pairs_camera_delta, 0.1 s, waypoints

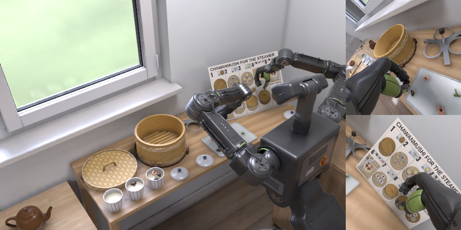R 457 -153 1956, 5 81 59, -63 -44 65, 21, tips 16 29 125, 23 65 125, 6 65 125, -10 40 66, -22 39 59. L 213 50 1808, 4 80 60, 100 -3 -3, 10, tips 15 -33 125, 24 -56 126, 7 -59 126, -10 -40 63, -21 -39 57. Base. Camera 1263, -5 -80 -60

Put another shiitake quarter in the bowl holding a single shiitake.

R: position x=+0 y=-1 z=+0 rotation rx=+0.1 ry=+0.0 rz=+0.0 grip=+1 thumb thumb_x=+0 thumb_y=+0 thumb_z=+0 index index_x=+0 index_y=+0 index_z=+0 middle middle_x=+0 middle_y=+0 middle_z=+0 ring ring_x=+0 ring_y=+0 ring_z=+0 little little_x=+0 little_y=+0 little_z=+0 | L: position x=-9 y=-15 z=-21 rotation rx=+0.2 ry=+3.0 rz=+2.2 grip=-10 thumb thumb_x=+0 thumb_y=-4 thumb_z=+0 index index_x=+0 index_y=+2 index_z=-1 middle middle_x=+0 middle_y=+1 middle_z=+0 ring ring_x=+0 ring_y=+0 ring_z=+0 little little_x=+0 little_y=+0 little_z=+0 | base forward=+0 left=+0 turn_left=+0.0
